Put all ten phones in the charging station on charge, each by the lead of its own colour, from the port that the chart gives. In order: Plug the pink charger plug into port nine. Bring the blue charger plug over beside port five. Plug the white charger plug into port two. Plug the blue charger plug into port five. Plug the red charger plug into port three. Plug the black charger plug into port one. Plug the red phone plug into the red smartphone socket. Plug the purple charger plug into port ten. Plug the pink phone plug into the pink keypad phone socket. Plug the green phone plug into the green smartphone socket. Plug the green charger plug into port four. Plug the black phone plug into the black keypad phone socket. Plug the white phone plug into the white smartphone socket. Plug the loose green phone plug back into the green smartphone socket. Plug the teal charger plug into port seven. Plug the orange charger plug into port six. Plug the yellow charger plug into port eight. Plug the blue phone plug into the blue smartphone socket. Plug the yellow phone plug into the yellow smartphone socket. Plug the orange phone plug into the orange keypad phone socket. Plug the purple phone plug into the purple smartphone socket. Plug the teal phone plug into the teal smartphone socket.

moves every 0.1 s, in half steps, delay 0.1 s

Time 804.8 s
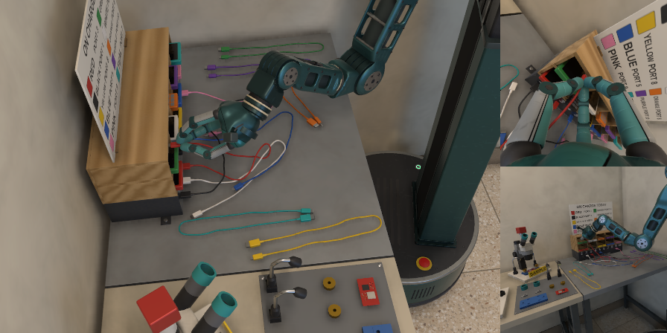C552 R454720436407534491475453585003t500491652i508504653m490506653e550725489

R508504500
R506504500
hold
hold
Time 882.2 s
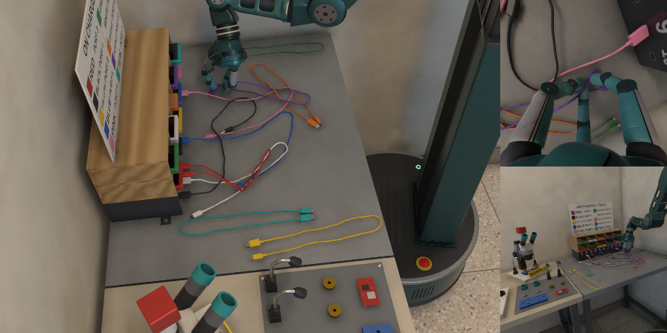C552 R466761520478597497450491586009t500491653i519511653m493504653e534700521

hold
hold
R495502503
R488504505
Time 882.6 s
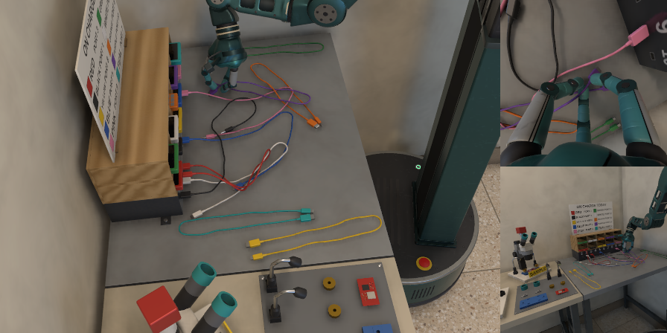C552 R465761520478597497450492586009t500491653i519511653m493504653e533699521

R484502504
R485498502
R492496500
hold
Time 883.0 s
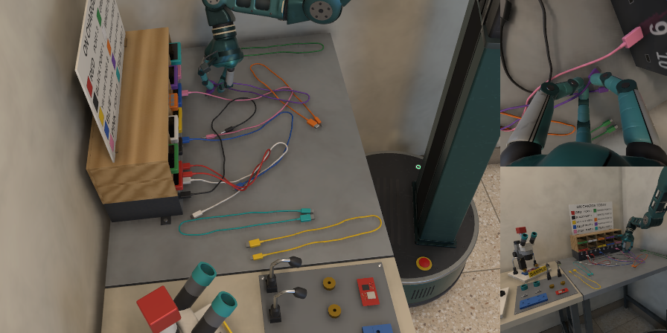C552 R463761521478597497450492586009t500491653i519511653m493504653e530697522

hold
R500500500
hold
hold
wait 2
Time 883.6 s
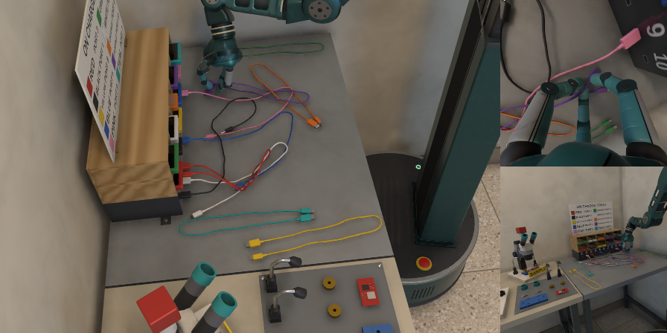C552 R462761521478597497450491586009t500491653i519511653m493504653e530697522

hold
R511500499500508500500
R521500498500516500500
R530500498500520500500
R528498497500518500500
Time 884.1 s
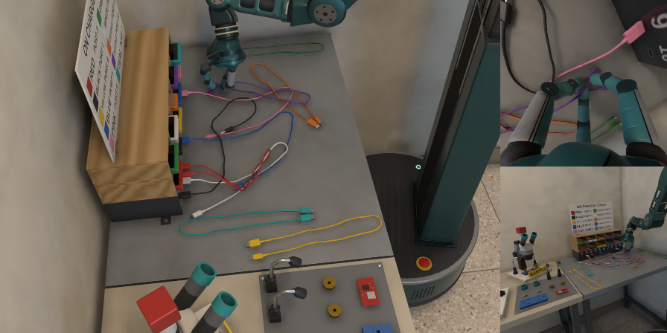C552 R466761521477597499459491591009t500491653i519511653m493504653e536701521

R518498497
R504500499500504500500
hold
hold
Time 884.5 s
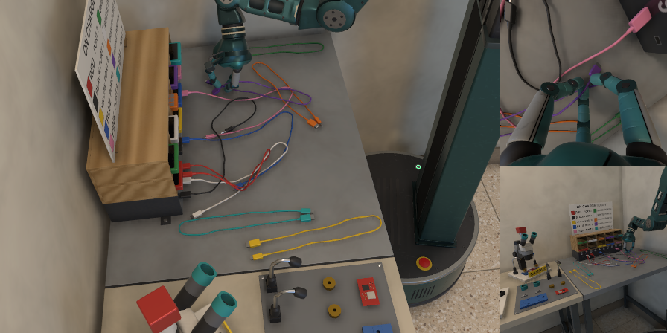C552 R468761521477597500463491593009t500491653i519511653m493504653e539703520

Ri503502500
Ri505503499
Ri505503499
Ri506504500
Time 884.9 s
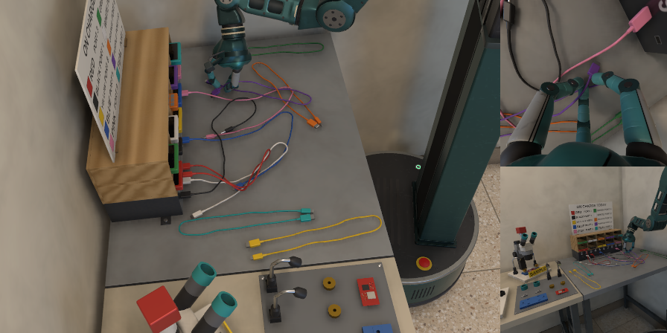C552 R468761521477597500463491593012t500491653i522513652m493504653e539703520

hold
hold
hold
hold
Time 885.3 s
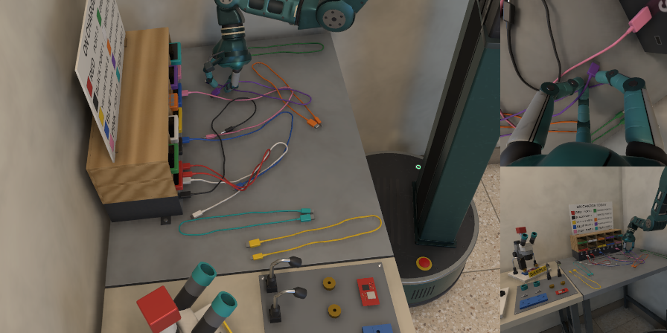C552 R468761521477597500463491593015t500491653i527515652m493504653e539703520

hold
hold
R500508500
R501514498
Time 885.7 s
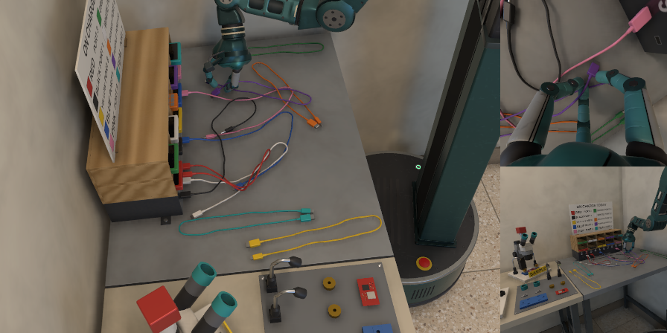C552 R468761521477597500463491593015t500491653i527515652m493504653e539703520

R501518498
R502518501
hold
R500504500
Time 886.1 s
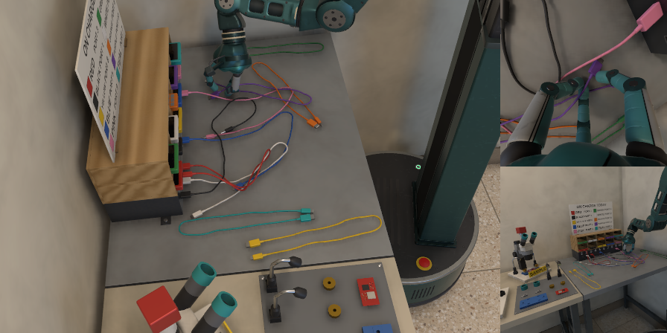C552 R468765521477597500463491593016t500491653i527516652m493504653e539703520

hold
hold
hold
Rt500493500m495503500
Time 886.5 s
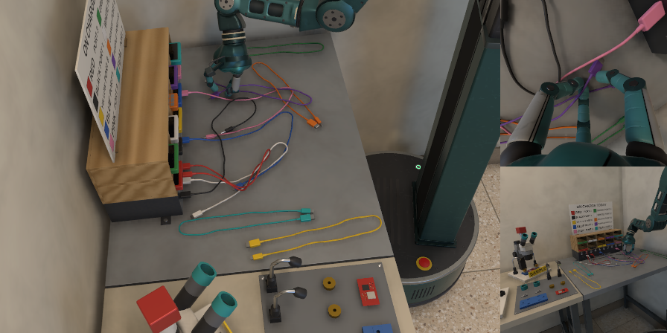C552 R468765520477597500463491593016t500491653i527516652m492504653e539703520

hold
hold
Rm497502499
hold
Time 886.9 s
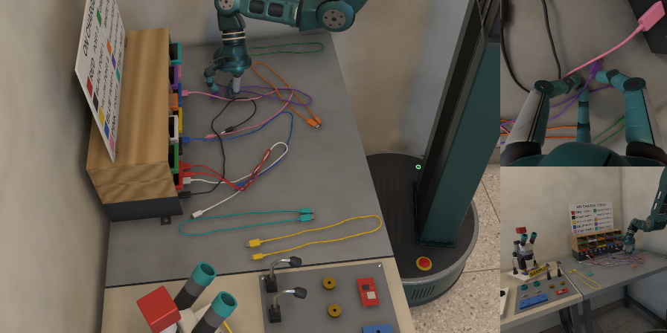C552 R468765520477597500463491593024t500484653i527516652m488507653e539703520

hold
hold
hold
hold
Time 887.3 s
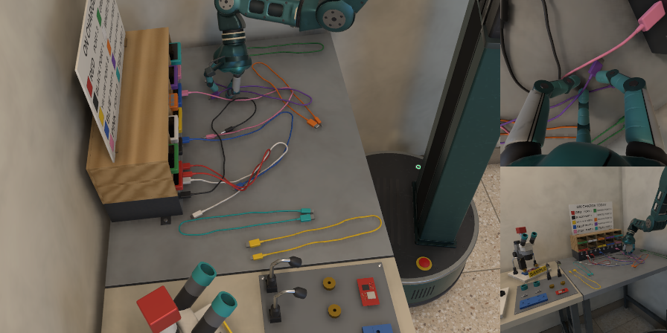C552 R468765520477597500463491593025t500484653i527516652m487508652e539703520

R500492500
R499484502501498502500
R499472512505494512500
R496464522509490521500
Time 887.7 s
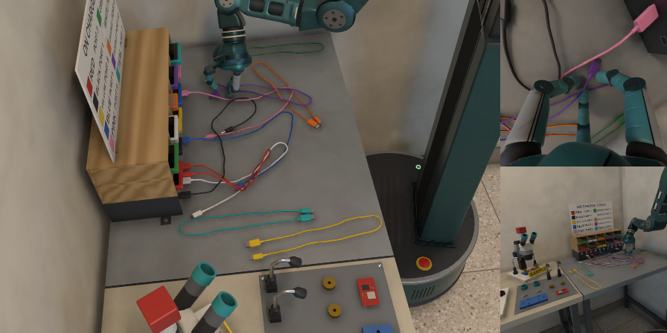C552 R468761521474597501462489592025t500484653i527516652m487508652e540704520

R498474516506492516500
R498490506
hold
hold
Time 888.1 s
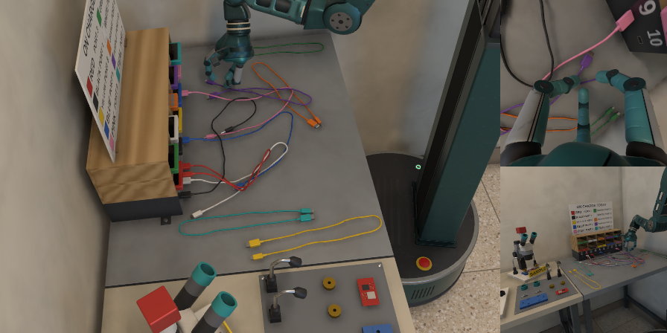C552 R467758524467594502460484590025t500484653i527516652m487508652e543705520

hold
hold
hold
hold
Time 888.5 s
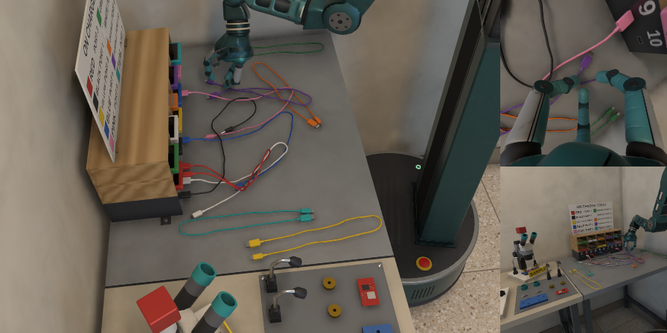C552 R467758524467594502460484590025t500484653i527516652m487508652e542705520

hold
R495504496501490496500
R491510495502478492500
R487512494501472490500
R487512494501472490500
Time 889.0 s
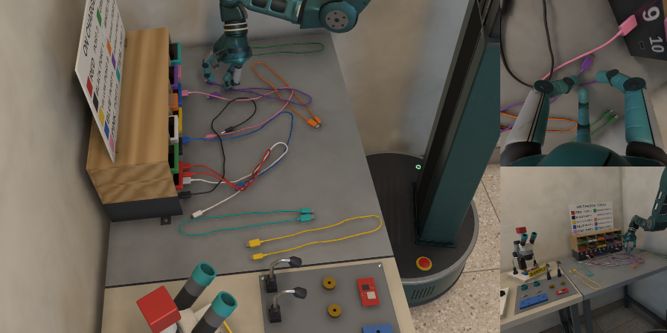C552 R466759523470595500450484585025t500484653i527516652m487508652e537702521

R487512494501472490500
R487512494501472490500
R488510492501472490500
R488512492501474488500
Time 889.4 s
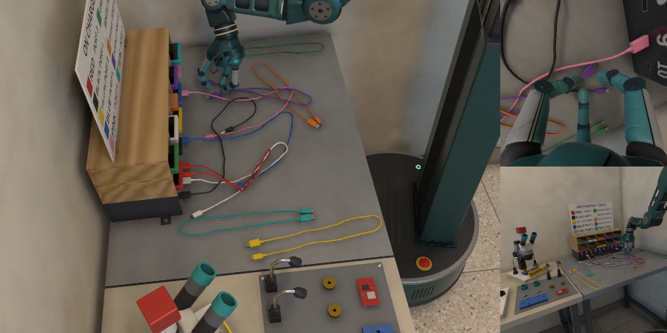C552 R463762521478597495433488573025t500484653i527516652m487508652e527695522

R491516495504484485500
R494518498505494481500
R498514499504500487500
R500510500
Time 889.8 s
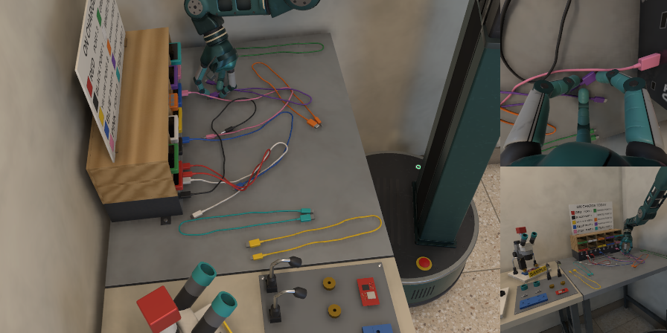C552 R462765521490599496425495566025t500484653i527516652m487508652e515683523

R504508501
R504508501
Rt500499500
Rt500498500i500500501
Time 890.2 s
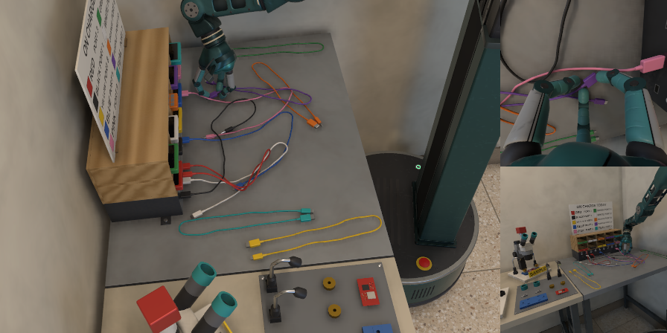C552 R462766521490599496425495566025t500485652i527516652m487508652e514682523

hold
Rt500498500
Ri500500502
Rt500499501
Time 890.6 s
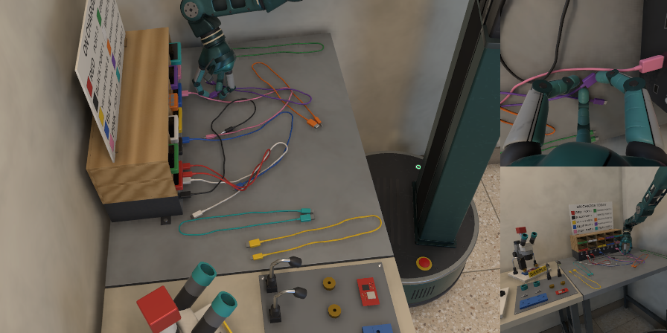C552 R462766521489599496425495566025t500483652i527515652m487508652e514682523

Rt500501501i501500502
hold
Rt500502499i502501500
Rt500507500i503502500m505497500
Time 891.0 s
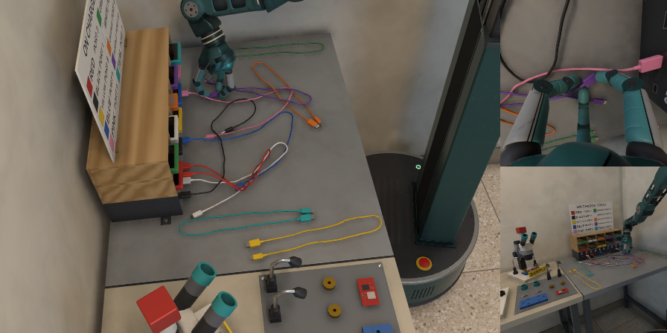C552 R462766521489599496425495566024t500484652i527515653m487508652e514682523

Ri503502499
Rt500507500m505497500
Rt500507500m503498500
Rt500507499i500500501m505497500
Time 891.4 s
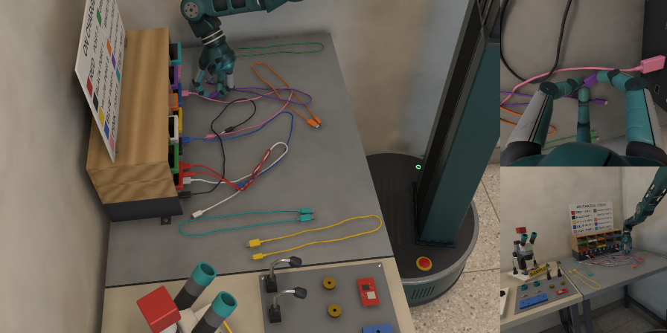C552 R462766520490599496425495566018t500491654i528516652m490506653e514682523

Rt500508498i499500501
Rt500508496m506497498
Rt500507495m508496497
Rt500505495m509495495
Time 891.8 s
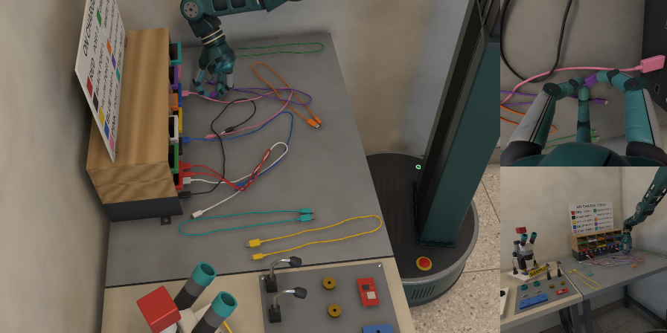C552 R462766521490599496425495566017t500492653i528516653m491505654e514682523

R502510501t500503496i498499499m509495495
hold
Rt500501500i499499500
Rt500502501
Rt500504501i498499501
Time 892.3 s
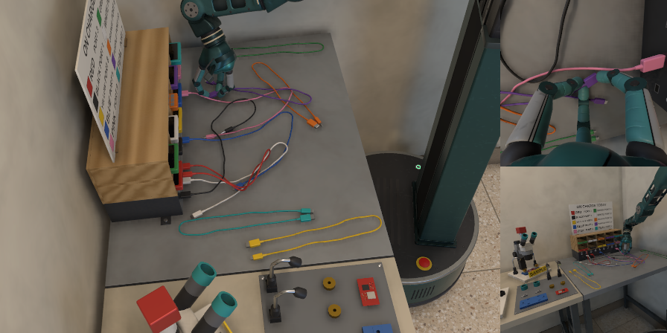C552 R462766521490599496425495566017t500490653i528516652m492505653e514682523

R502502499500500500500t500506500i497498501
R502494499499500504500t500507499m507496496
R504484501496500513500t500507496
R506474502495500519500
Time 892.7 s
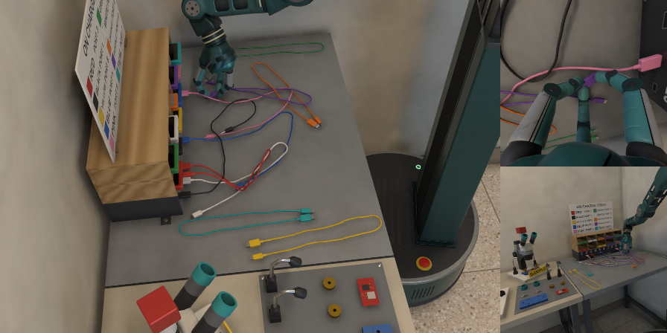C552 R462764521486599495425493566015t500491655i525515653m492505653e520689522

R506478500496500515500
hold
R500500500
hold
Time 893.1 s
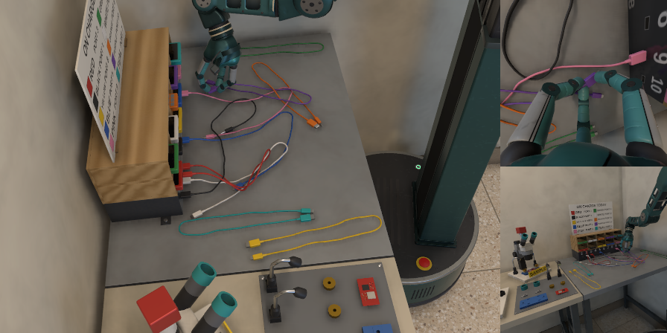C552 R462761521479597493426489566014t500492653i525514653m492505653e525693522

hold
hold
hold
hold
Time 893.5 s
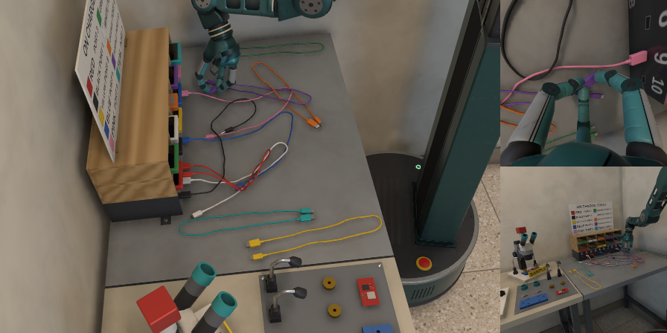C552 R463761521479598493426489566014t500492653i525514653m492505653e525694522

hold
hold
hold
Rt500500498i493496499
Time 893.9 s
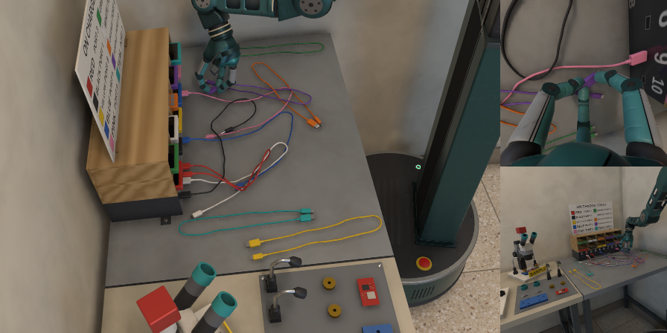C552 R462762521479598493426489566014t500491653i525514653m492505653e525694522

hold
Rt500501497i494496500m506496497
Rt500504497i493496499
Rt500506497i493496498
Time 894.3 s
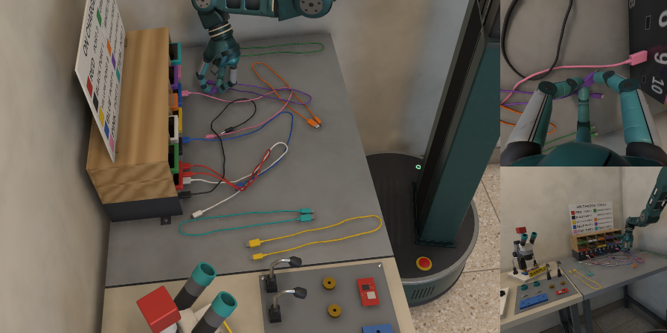C552 R462762521479598493426489566013t500490652i522513655m493504653e525694522

Rt500508498
hold
hold
Rt500501500
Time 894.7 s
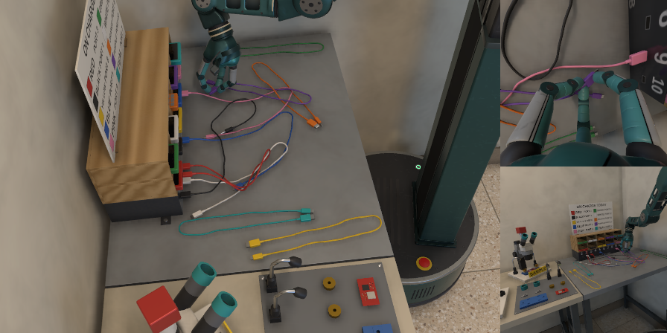C552 R463761521479598493426489566013t500491653i523513655m492505653e525694522

hold
Rt500502500
Rt500504499
R500498500499500502500t500506498
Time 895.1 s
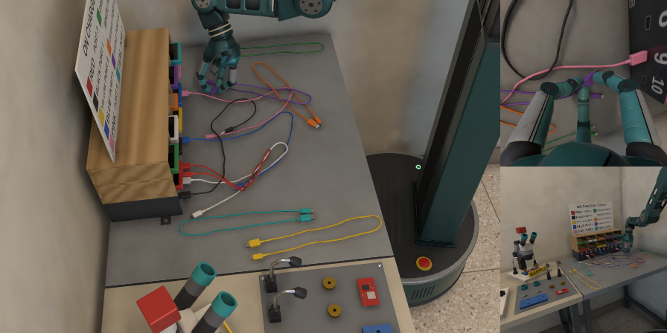C552 R462761521479598493426489566013t500490654i523513655m492504653e525694522

R502492501501502517500t500507496
R502484499504504537500
R504466493503506549500
R502450486501508556500
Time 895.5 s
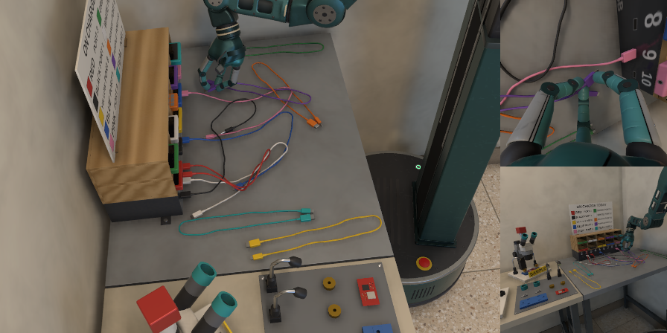C552 R462758520458591495432472568012t500491653i523513655m492504653e538703520

R494438476493510562500
R488432468486510563500
R482424460481512561500
R477422456477512560500
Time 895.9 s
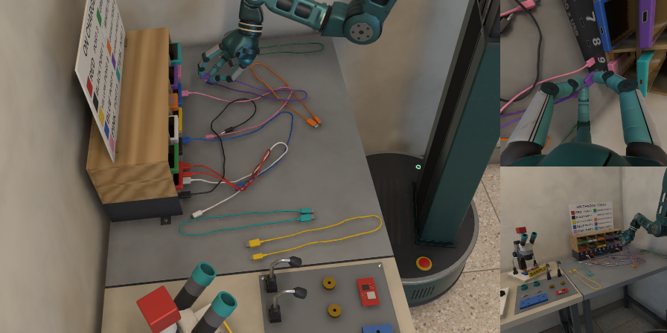C552 R459742514423564494455453575012t500491653i523513655m492504653e558711515

R471426454477510552500
R466436459480506540500
R461456470487502525500
R461480485492500512500
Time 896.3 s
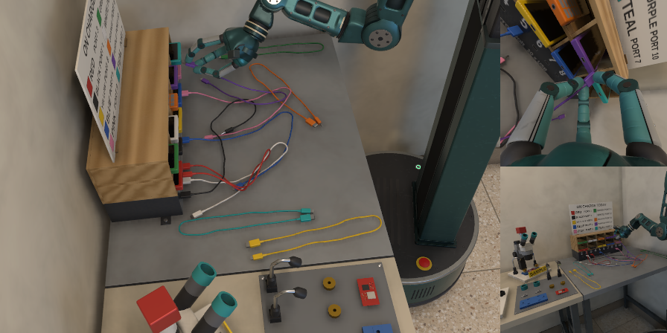C552 R452728505408538491473453584012t500491653i523513655m492504653e564712513

R475492493
R492498498
hold
hold
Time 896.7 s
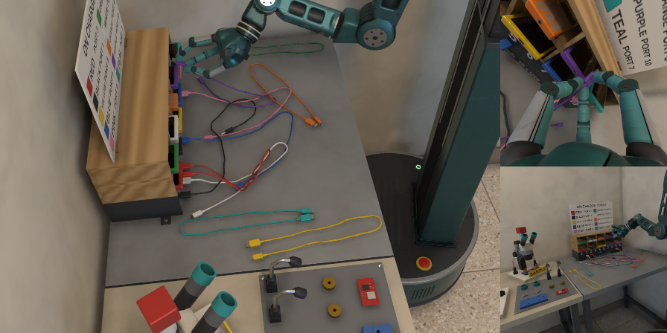C552 R449727504407536491474454585012t500491653i523513655m492504653e561712513

hold
hold
hold
hold
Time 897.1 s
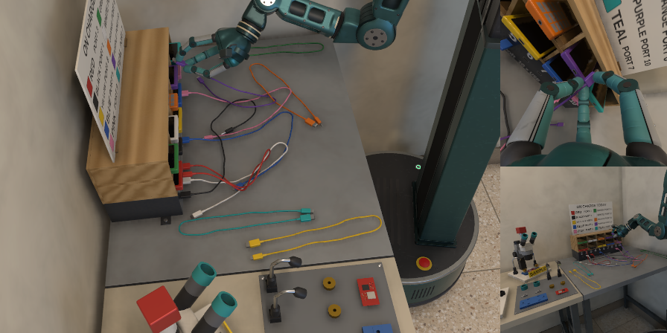C552 R449727504407536491474454585012t500491653i523513655m492504653e561712513

hold
hold
R498506499
R494510500
R486506498
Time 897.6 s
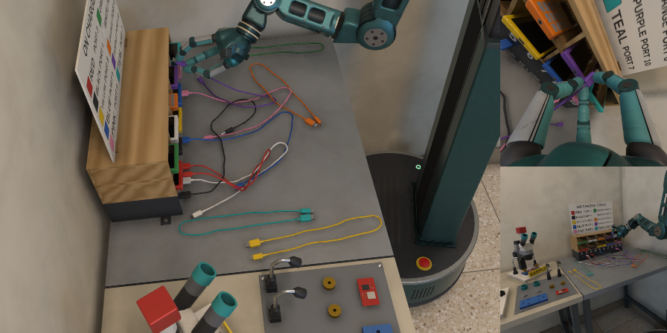C552 R448728505407536491474454585012t500491653i523513655m492504653e561711513

R482498497
R488490499
R498486499
R504484501
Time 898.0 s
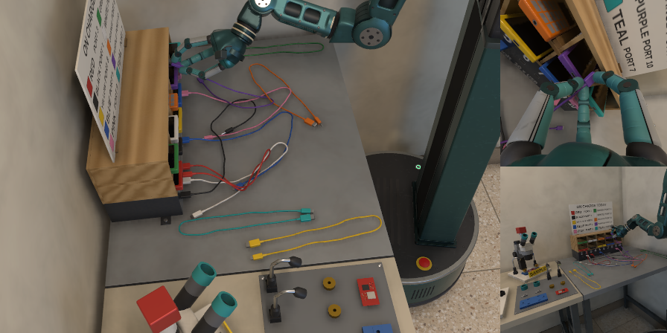C552 R446727504407536491474454585012t500491653i523513655m492504653e558711513

R506484500
R506484500t500501500
R506484500t500497502i497498499m504498498
R504484501i496498499
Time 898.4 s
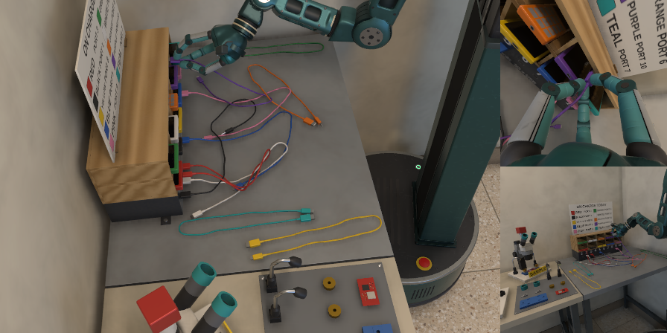C552 R447724504407536491474454585005t500493652i518510653m495503652e559711513

R504486501t500499500i496498499m504498498
R502490501i496498499
R502494501
hold
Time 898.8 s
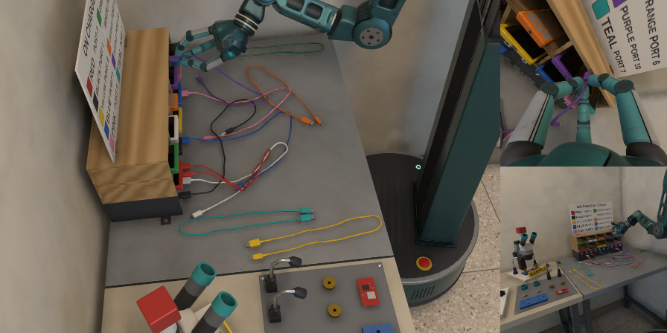C552 R448722504407536491473454585005t500490653i514508652m495503652e559711513

hold
hold
hold
hold
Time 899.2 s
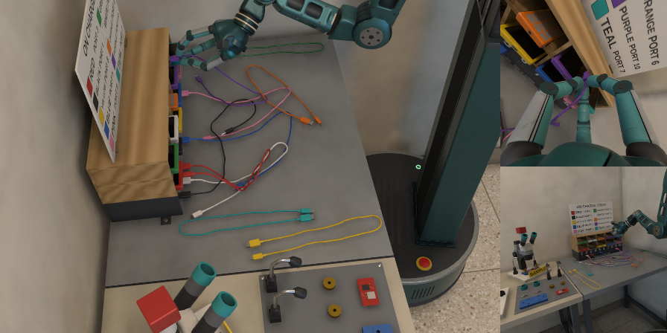C552 R448721504407536491474454585004t500490653i513508652m495503652e559711513

hold
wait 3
Ri495497500
hold
Ri495497500
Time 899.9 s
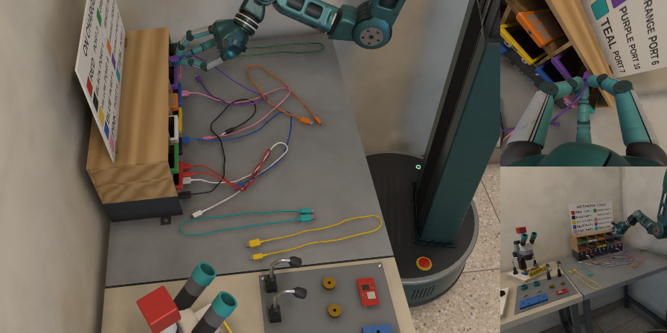C552 R448721504407536491474454585003t500490653i512507653m495503652e559711513

Ri495497500
hold
Ri495497500
Ri493496498
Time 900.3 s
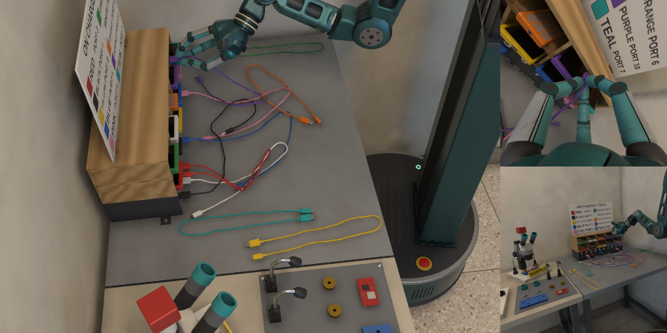C552 R448721504407536491474454585002t500491653i511506654m494503652e559711513

Ri491495496m505497497
Rt500502499i491495495
Rt500503499
Rt500504499
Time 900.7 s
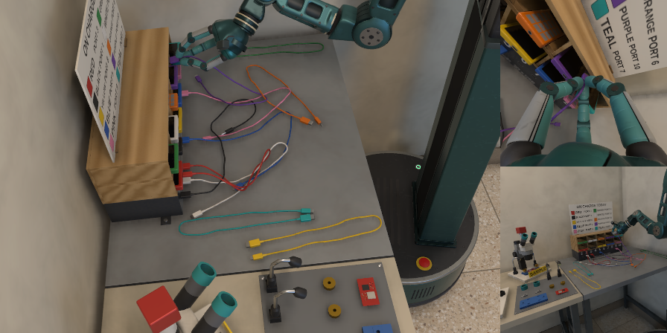C552 R448721504407536491474454585001t500491653i509505655m494504653e559711513

hold
hold
R504502501
R506504500
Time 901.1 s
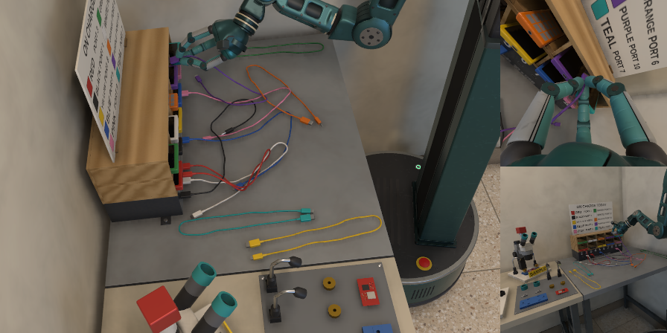C552 R448721504407536491474454585001t500492653i509505655m494504653e559711513

R506504500
R502502501
hold
hold
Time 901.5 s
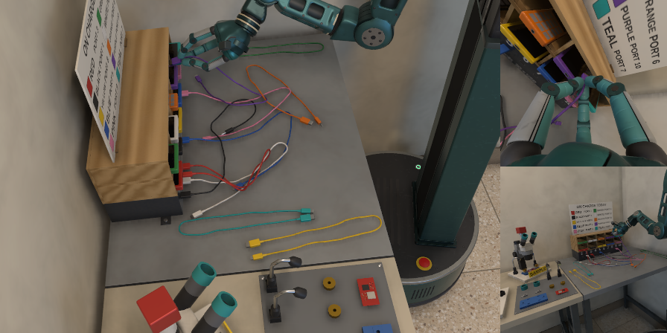C552 R449722504407536491474454585001t500492653i509505655m494504653e560711513

R520506516502502501500
R536512535501506502500
R529516558503508505500
R510520574504510507500
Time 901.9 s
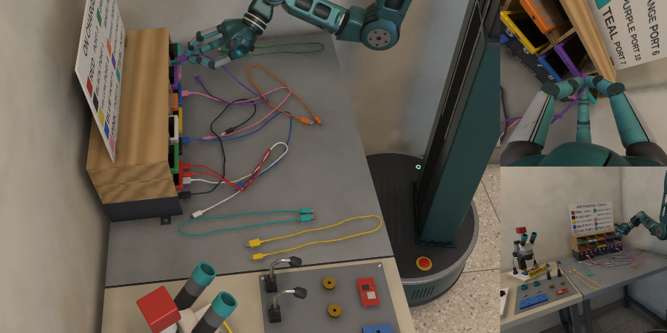C552 R453724511406534494477452585001t500492653i509505655m494504653e565712513

R498538574505508504500
R493556562
R494572542502498499500
R498582522501496496500
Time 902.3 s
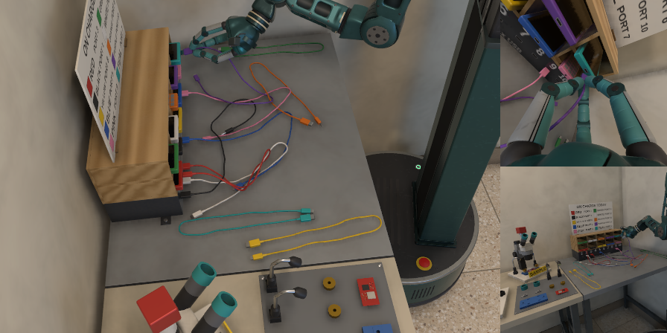C552 R453735525406533497480450584001t500492653i509505655m494504653e564712516

R500586508498494491500
R499584502497494489500
R494576500497494489500
R490562499496496491500
